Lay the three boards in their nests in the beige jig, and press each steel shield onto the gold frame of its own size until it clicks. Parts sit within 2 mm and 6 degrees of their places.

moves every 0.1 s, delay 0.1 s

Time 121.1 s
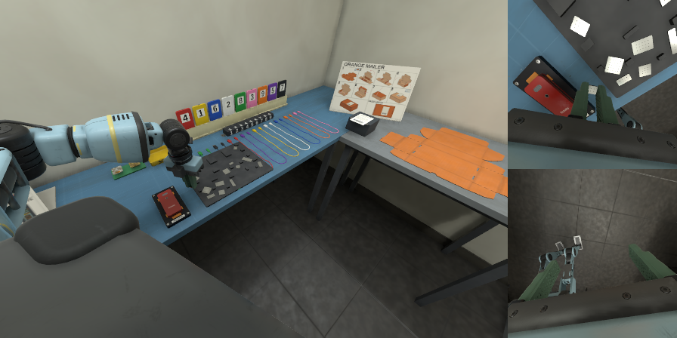C543 R614566241500600500589500454110e620508162 L443629362499600499597500476013e388553316 E529543

B487521548
B485524556
B483528562
B481530568
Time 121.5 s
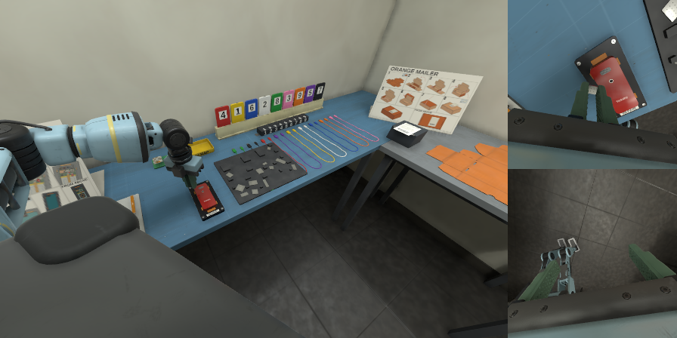C543 R615565241500600500589500453110e620508161 L443629362500600499597500476013e390553317 E529543

B479532573
B478534577
B477535580
B477535581
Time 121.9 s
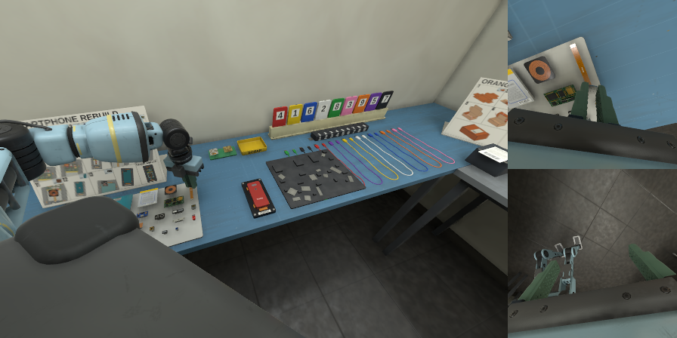C543 R615565241500600500589500453110e621508160 L443629362500600499597500476013e392553318 E529543

B477535581
B478535579
B479533576
B480531572
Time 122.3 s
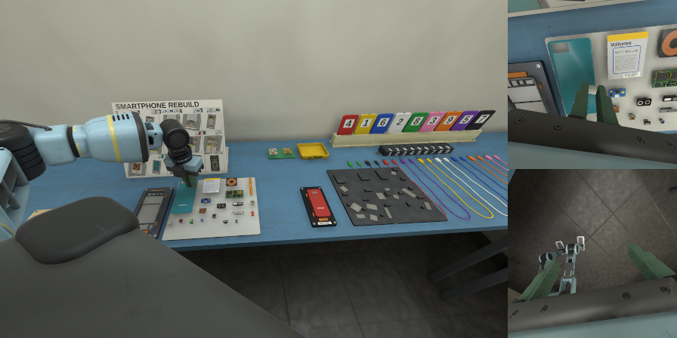C543 R615565241500600500589500453110e621508160 L443629362500600499597500476013e392553317 E529543

B481529567
B483527560
B485524553
B488520545
